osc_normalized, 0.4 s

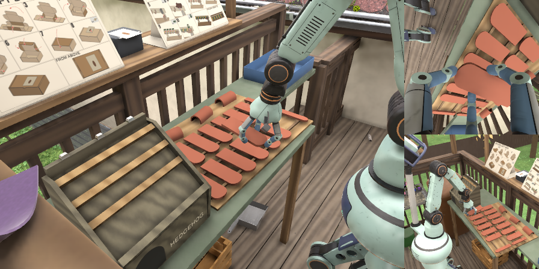R 350 -35 168, 21 -7 -98, 94 -26 22, 62, tips 0 -38 146, 35 20 146, -33 20 146. Base. Camera 166 743 728, 36 -74 -57, -91 -40 -4

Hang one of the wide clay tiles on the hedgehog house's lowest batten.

[0.052, 0.421, 0.115, -0.035, -0.131, 0.012, 0.34, 0.000, 0.000, 0.000, 0.000, 0.000, 0.000, 0.000, 0.000, 0.000, 0.000, 0.000, 0.000]
